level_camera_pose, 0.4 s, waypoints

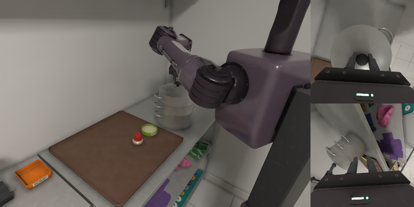R 487 525 957, -80 53 29, 21 70 -69, 28. L 173 397 1097, 13 94 31, 93 -1 -36, 35. Base. Camera 676, 3 45 89, 100 -6 0
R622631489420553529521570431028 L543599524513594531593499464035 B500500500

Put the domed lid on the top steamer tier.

L543600524513594531593500464060
